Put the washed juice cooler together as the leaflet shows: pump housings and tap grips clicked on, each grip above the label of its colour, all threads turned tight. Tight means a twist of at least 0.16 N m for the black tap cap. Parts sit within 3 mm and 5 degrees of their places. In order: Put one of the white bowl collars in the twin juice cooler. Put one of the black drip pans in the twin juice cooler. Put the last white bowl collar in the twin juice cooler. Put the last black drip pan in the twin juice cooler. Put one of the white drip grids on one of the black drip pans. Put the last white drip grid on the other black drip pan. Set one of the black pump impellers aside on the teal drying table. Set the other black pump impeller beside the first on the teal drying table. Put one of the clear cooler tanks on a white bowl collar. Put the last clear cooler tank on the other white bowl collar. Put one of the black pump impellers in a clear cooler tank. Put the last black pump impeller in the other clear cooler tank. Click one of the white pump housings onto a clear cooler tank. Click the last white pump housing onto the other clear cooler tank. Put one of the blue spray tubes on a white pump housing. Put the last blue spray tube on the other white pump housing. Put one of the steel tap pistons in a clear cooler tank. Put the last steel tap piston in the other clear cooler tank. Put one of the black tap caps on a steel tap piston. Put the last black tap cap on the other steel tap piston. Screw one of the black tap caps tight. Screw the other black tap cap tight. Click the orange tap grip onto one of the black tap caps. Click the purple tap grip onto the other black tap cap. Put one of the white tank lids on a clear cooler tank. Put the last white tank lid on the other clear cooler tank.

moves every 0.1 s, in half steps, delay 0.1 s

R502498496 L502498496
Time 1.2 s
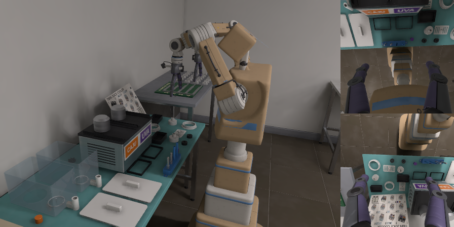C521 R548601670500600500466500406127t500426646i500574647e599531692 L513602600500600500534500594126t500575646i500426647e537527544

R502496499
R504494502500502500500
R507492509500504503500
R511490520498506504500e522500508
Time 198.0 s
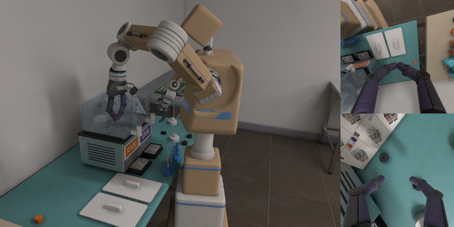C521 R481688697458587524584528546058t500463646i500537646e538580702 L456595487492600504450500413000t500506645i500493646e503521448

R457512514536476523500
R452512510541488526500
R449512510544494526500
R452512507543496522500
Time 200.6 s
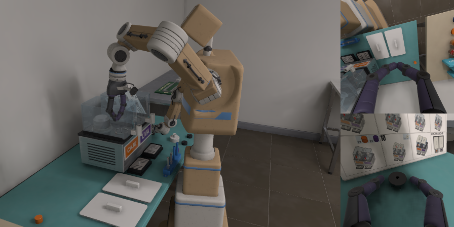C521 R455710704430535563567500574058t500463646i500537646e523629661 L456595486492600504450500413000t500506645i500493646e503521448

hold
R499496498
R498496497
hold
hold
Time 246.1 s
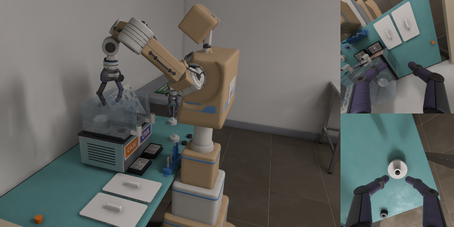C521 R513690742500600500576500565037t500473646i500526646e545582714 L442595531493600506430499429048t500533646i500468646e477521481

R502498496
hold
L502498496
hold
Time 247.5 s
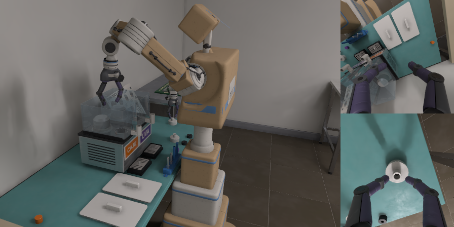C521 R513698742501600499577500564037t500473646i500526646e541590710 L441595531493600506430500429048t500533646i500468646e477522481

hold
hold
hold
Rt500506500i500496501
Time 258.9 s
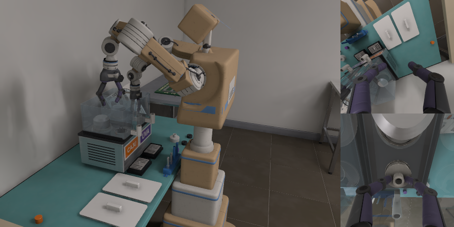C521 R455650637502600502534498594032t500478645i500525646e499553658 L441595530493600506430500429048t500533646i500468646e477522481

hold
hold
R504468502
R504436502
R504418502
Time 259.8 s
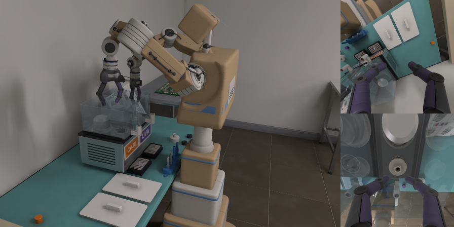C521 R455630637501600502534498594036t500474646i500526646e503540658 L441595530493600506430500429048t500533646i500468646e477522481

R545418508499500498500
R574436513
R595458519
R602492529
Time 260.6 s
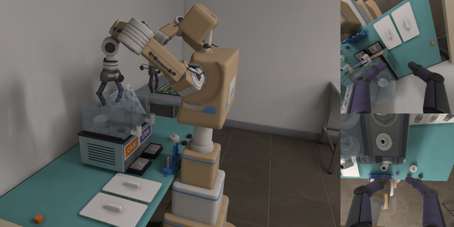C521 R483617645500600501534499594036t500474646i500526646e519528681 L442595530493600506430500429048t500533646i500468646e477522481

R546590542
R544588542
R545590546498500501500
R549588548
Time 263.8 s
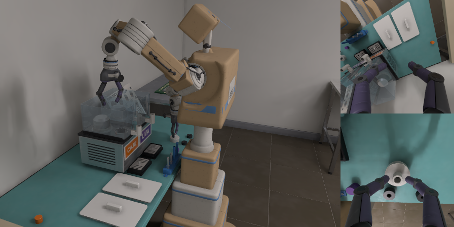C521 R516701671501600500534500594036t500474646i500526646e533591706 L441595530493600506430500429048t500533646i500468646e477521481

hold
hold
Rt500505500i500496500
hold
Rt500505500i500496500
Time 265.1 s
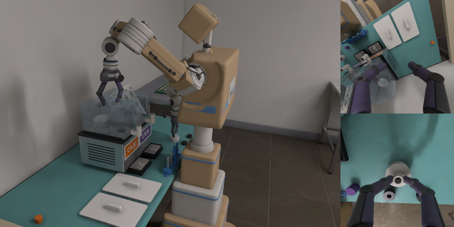C521 R516701671500600500534500594018t500485646i500519646e533592706 L441595530493600506430500429048t500533646i500468646e477521481

Ri500457474
hold
hold
R502476499
R500452500
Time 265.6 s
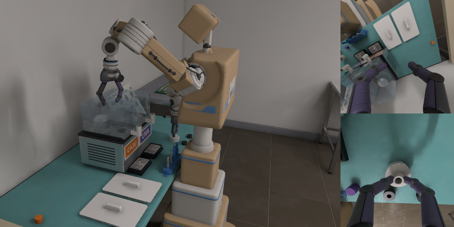C521 R516701671500600500534500594017t500486645i500519646e533592706 L441595530493600506430500429048t500533646i500468646e477521481

R488432502
R477420500
R460412501500502500500
R444410504
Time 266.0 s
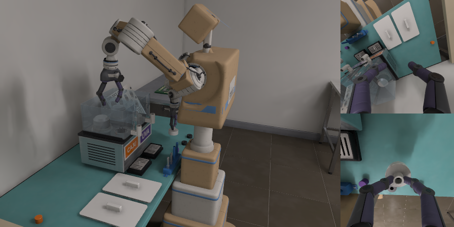C521 R512686671500600500534501594017t500486645i500519646e533583708 L442595530493600506430500429048t500533646i500468646e477521481

R437412504502504499500
R437412504502506499500
R439410507502506499500
R442408508502506499500
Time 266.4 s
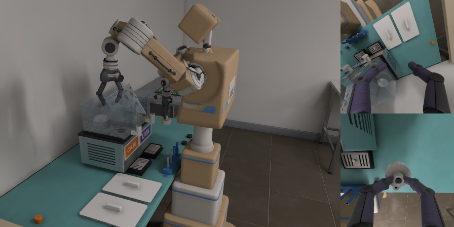C521 R499667672499600500537500593017t500486645i500519646e529571707 L441595530493600506430500429048t500533646i500468646e477521481

R445406508499506498500e481434482
R449406507499506498500e481426477
R451402506502506499500e482422471
R453398505502506499500e483426465
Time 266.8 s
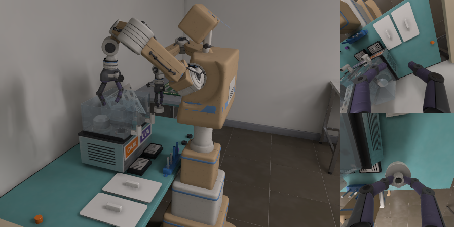C521 R487647674500600500541500591017t500486645i500519646e525557704 L441595530493600506430500429048t500533646i500468646e477521481

R456400502502506499500e487424462
R458400498500506500500e487426454
R457400494500508500500e486428447
R454404488500508500500e481436438
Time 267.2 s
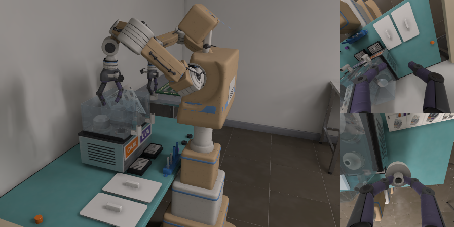C521 R476626674500600500545499589017t500486645i500519646e523540697 L441595530493600506430500429048t500533646i500468646e477522481

R448408480502508499500e474446426
R444414471502510499500e466454409
R438432460502510499500e456472397
R434452453503510500500
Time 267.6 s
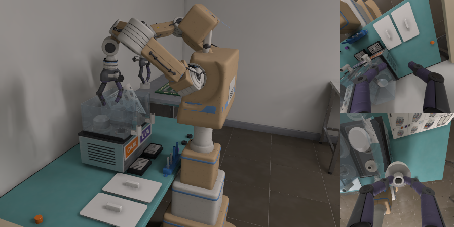C521 R464607669501600501552499586017t500486645i500519646e519528681 L441595530493600506430500429048t500533646i500468646e477522481

R443482454501508502500
R457506465500506500500
R479510483
R498504497500502503500
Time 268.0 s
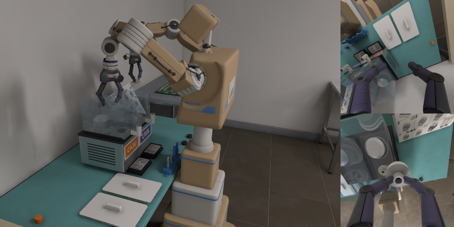C521 R453605660503600501556498583017t500486645i500519646e509530662 L441595530493600506430500429048t500533646i500468646e477522481

hold
hold
hold
hold
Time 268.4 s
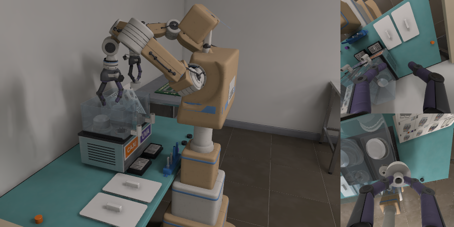C521 R452605660501600501557498582017t500486645i500519646e508530662 L442595530493600506430500429048t500533646i500468646e477521481

R505498503
hold
hold
R507500502
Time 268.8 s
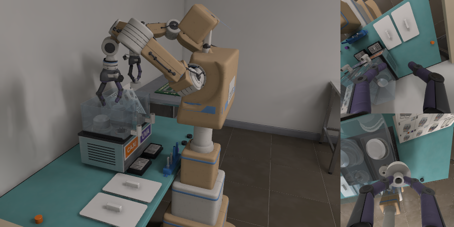C521 R452605660501600501557498582017t500486645i500519646e509530662 L441595530493600506430500429048t500533646i500468646e477522481

hold
R506498501
B499503502
B496511510
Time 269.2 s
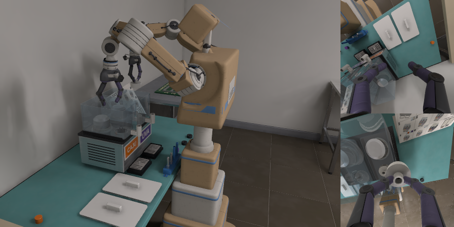C521 R452605660501600501557498582017t500486645i500519646e509530662 L441595530493600506430500429048t500533646i500468646e477522481

B492522522
R505496491 B488532533
B485540540
B483545545
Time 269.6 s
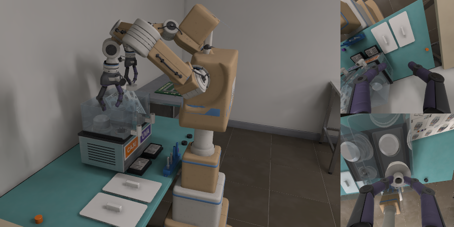C521 R447605642501600501550499586017t500486645i500519646e504530651 L446595511493600505435499424048t500533646i500468646e483522467

B482546547
B483543544
R505500509500500500500 B485540540
B489530530
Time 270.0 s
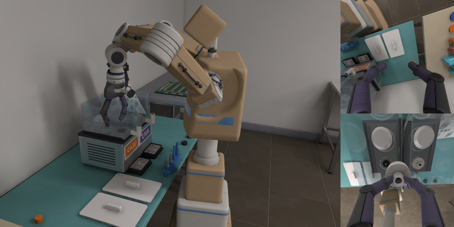C521 R441605606501600502538498592017t500486645i500519646e496530623 L457595476492600505446500416048t500533646i500468646e500522439

B493520520
hold
hold
hold
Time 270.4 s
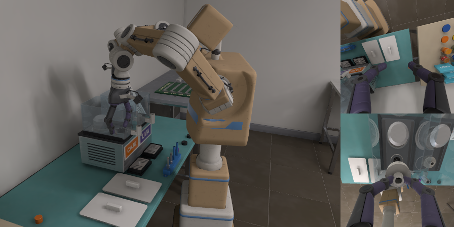C521 R439605594501600502534498594017t500486645i500519646e493530610 L462595465492600504450500413048t500533646i500468646e508521427

hold
Rt500527485i500457473
hold
hold
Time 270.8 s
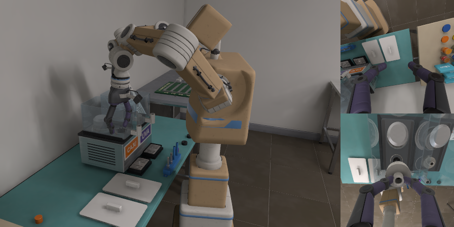C521 R439605594501600502534498594017t500486645i500519646e493530609 L462595465492600504450500413048t500533646i500468646e509522426

hold
hold
hold
R506522498
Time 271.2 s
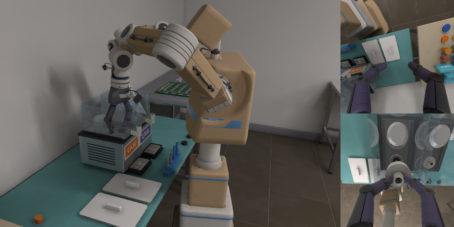C521 R439605594501600502534498594017t500486645i500519646e493530610 L462595465492600504450500413048t500533646i500468646e508521427

R506546495
R506564498
R503572500
R502574503
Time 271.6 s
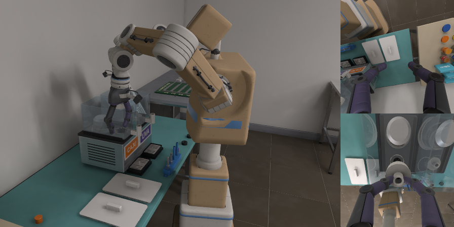C521 R440616593501600502534498594017t500486645i500519646e491534612 L462595465492600504450500413048t500533646i500468646e508522427

R504572502
R504572502
R504572502
R504560502
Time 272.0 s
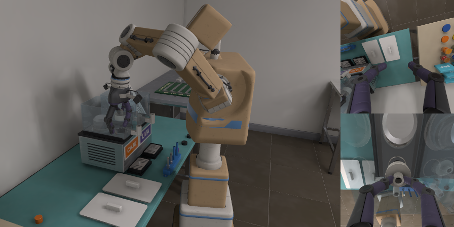C521 R440632593501600502534498594017t500486645i500519646e487543615 L462595465492600504450500413048t500533646i500468646e509522427

R504548502
R504524502
R504506502
hold
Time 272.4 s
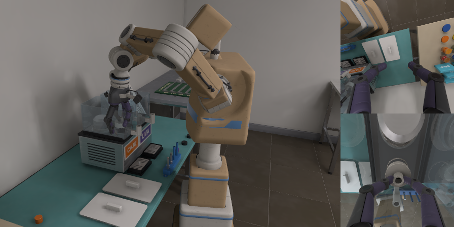C521 R440641593501600502534498594017t500486645i500519646e485550616 L462595465492600504450500413048t500533646i500468646e509522427

hold
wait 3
R501496502
hold
R504496502
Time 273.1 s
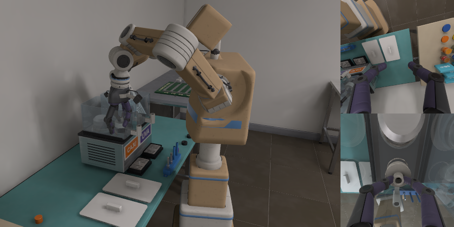C521 R440641593501600502534498594017t500486645i500519646e485550616 L462595465492600504450500413048t500533646i500468646e509522427

hold
hold
R504506502
R504514502
R504518502
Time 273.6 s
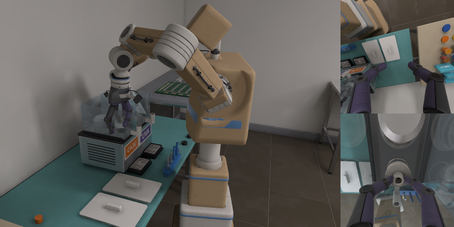C521 R440641593501600502534498594017t500486645i500519646e485550616 L462595465492600504450500413048t500533646i500468646e509522427

R502518503
R502518503
R504516502
R504516502
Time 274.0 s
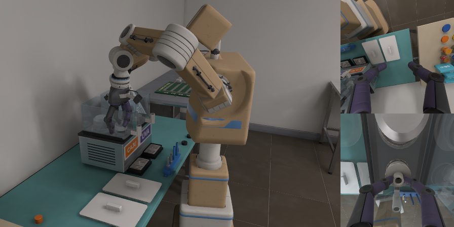C521 R440646593501600502534498594017t500486645i500519646e485553616 L462595465492600504450500413048t500533646i500468646e509522427

R504516502
R504510502
hold
hold
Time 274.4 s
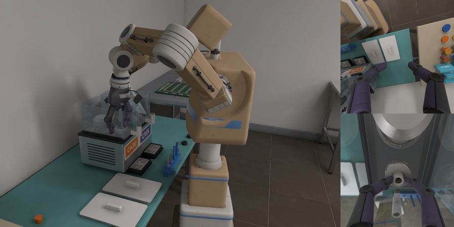C521 R440649593501600502534498594017t500486645i500519646e484555616 L462595465492600504450500413048t500533646i500468646e509522427

R504504502
R504510502
R504514502
R504520502
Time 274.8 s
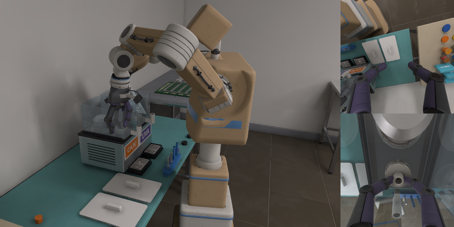C521 R440650593501600502534498594016t500486645i500519645e484555616 L462595465492600504450500413048t500533646i500468646e508522427

R504524502
R505528503t500527484i500458475
R505526503499498498500
hold
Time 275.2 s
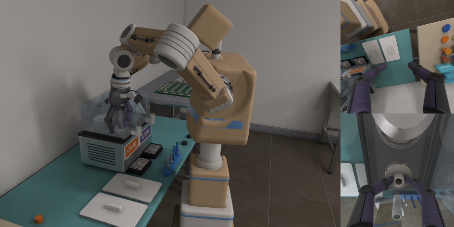C521 R440651593500600502534498594016t500487644i500519645e484556615 L462595465492600504450500413048t500533646i500468646e508521427

R505524503499500498500
hold
R505520503
R505510503
R505500503
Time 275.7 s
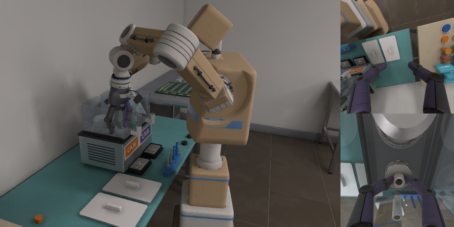C521 R439651593501600502534498594016t500487643i500520645e484557615 L462595465492600504450500413048t500533646i500468646e508521427

R505494503
R505488503
R505488503
hold
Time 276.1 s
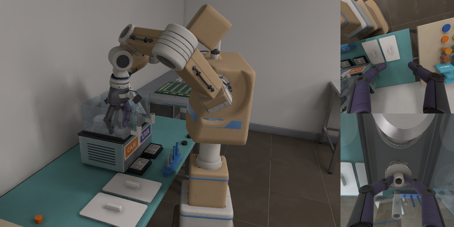C521 R440650593501600501534498594017t500486644i500519645e484556616 L461595465492600504450500413048t500533646i500468646e508522427

hold
R503492500
hold
hold
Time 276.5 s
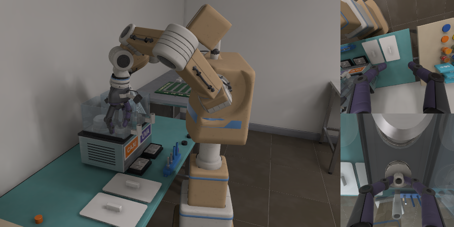C521 R440649593501600501534498594017t500486644i500519645e484555616 L462595465492600504450500413048t500533646i500468646e509522426

R504500502
R504504502
hold
hold
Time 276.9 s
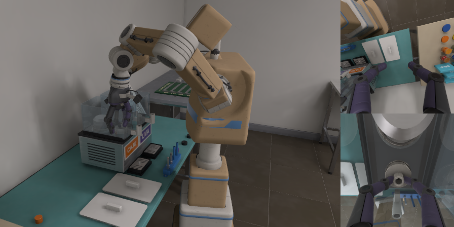C521 R440650593501600501534498594017t500486644i500519645e484556616 L462595465492600504450500413048t500533646i500468646e509522426

Rt500515494i500476491
Rt500501500i500499500
Rt500498500i500502500
Rt500496500i500504500
Rt500492500i500505500
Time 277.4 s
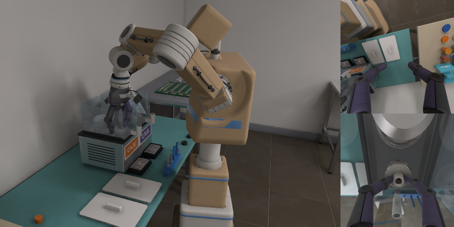C521 R440650593501600501534498594022t500484645i500522646e484556616 L462595465492600504450500413048t500533646i500468646e509522427

Rt500490501i500506500
Ri500503500
Rt500496501i500501501
hold
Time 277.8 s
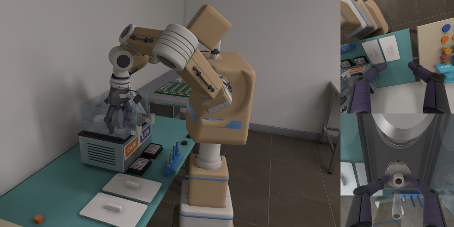C521 R440650593501600501534498594037t500474645i500527646e484556616 L462595465492600504450500413048t500533646i500468646e509522427

hold
R504490502
R504474502
R502464503
R504464502
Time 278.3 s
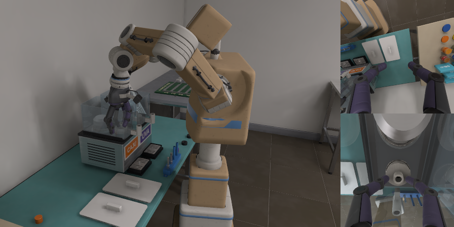C521 R440647593501600501534498594037t500474646i500526647e484554616 L462595465492600504450500413048t500533646i500468646e509522427

R504472502
hold
hold
hold
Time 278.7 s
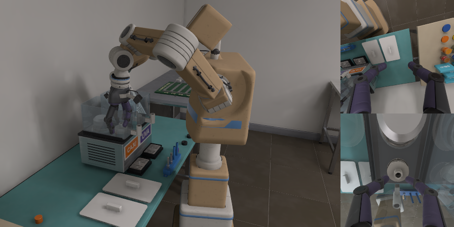C521 R440643593501600501534499594037t500474646i500526647e485551616 L462595465492600504450500413048t500533646i500468646e509522427

R504468502t500504500i500495500
R504438502
R504420502t500501500i500498499
R507412502t500507498i500489496
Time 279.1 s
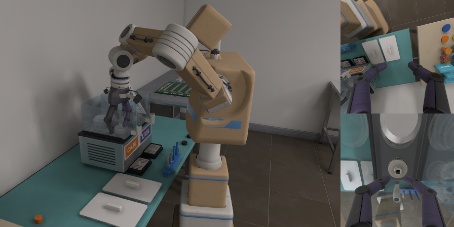C521 R440635594501600501534498594030t500477646i500523647e486547617 L462595465492600504450500413048t500533646i500468646e509522427

R517410502t500500501i500499500
R532414502499496498500t500506499i500491498
R560426501499484496500t500509497i500486496
R587448497499472493500t500499500i500503501
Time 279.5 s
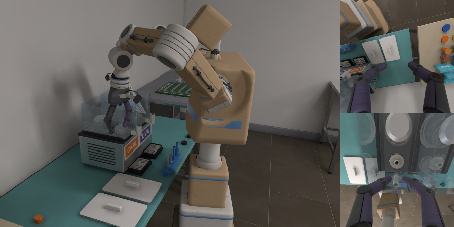C521 R444616593501600501531499595019t500481645i500516645e491535618 L462595465492600504450500413048t500533646i500468646e509522427

R602480496498462491500e530464545
R605512493497456490500
R599544496498454488500
R589566496498454488500
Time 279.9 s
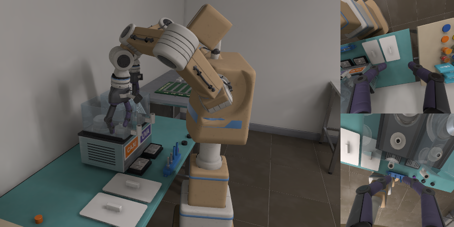C521 R464614592506600501503499600025t500479646i500520646e498527628 L462595465492600504450500413048t500533646i500468646e508521427

R578578499500458490500
R577582503501462492500
R573584508501468492500
R572584510499470493500
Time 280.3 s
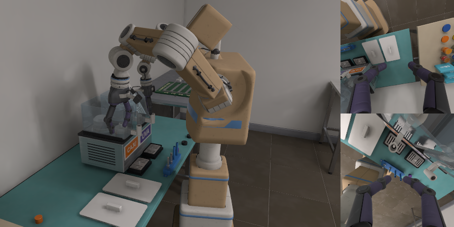C521 R481631592511599505473499596026t500479646i500521646e495534632 L462595465492600504450500413048t500533646i500468646e508522427

R571582512501472494500
R572582514501474494500
R571582515501476494500
R568582515500478497500
